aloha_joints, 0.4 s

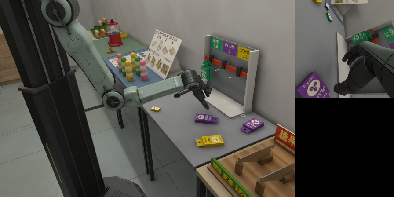R joints -29 14 91 -138 74 90, 519 402 83, 37 28 -89, -36 92 14, 75, tips 20 9 149, 31 103 150, 8 103 150, -13 48 80. Torso joints 720. Base. Camera 808 -652 715, -45 75 -48, 88 47 -10
[-0.508, 0.241, 1.584, -2.414, 1.287, 1.572, 0.65, 0.020, 0.009, 0.149, 0.031, 0.103, 0.150, 0.008, 0.103, 0.150, -0.013, 0.048, 0.080, 0.720, 0.000, 0.000, 0.000]

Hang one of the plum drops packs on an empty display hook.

[-0.440, 0.377, 1.438, -2.529, 1.501, 1.826, 0.66, 0.020, 0.009, 0.149, 0.031, 0.103, 0.150, 0.008, 0.103, 0.150, -0.013, 0.048, 0.080, 0.720, 0.000, 0.000, 0.000]
